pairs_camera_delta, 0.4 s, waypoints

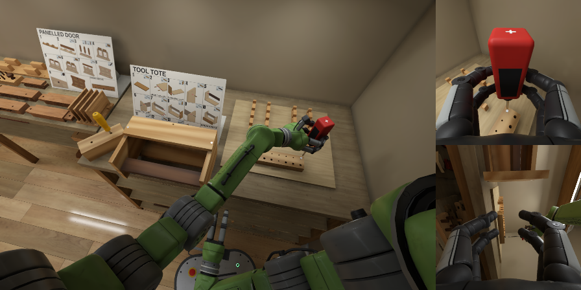R 10 244 699, 21 -85 48, -1 -50 -87, 36, tips 18 -26 147, 18 26 146, -18 26 146, -18 -26 146. L 351 -34 704, 90 -5 44, 31 79 -53, 35, tips 19 25 146, 18 -25 145, -18 -25 145, -18 26 146. Base. Camera 1557, 0 -56 -83

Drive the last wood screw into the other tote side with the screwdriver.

R: position x=-1 y=+0 z=-1 rotation rx=+0.1 ry=-0.1 rz=+0.1 grip=+1 thumb thumb_x=+0 thumb_y=-1 thumb_z=+0 index index_x=+0 index_y=+0 index_z=+0 middle middle_x=+0 middle_y=+0 middle_z=+0 ring ring_x=+0 ring_y=+0 ring_z=+0 | L: position x=+0 y=+8 z=+14 rotation rx=+0.5 ry=+0.3 rz=-0.1 grip=-15 thumb thumb_x=+0 thumb_y=-39 thumb_z=-21 index index_x=-2 index_y=+50 index_z=-30 middle middle_x=-1 middle_y=+49 middle_z=-30 ring ring_x=+0 ring_y=-50 ring_z=-33 | base forward=+0 left=+0 turn_left=+0.0
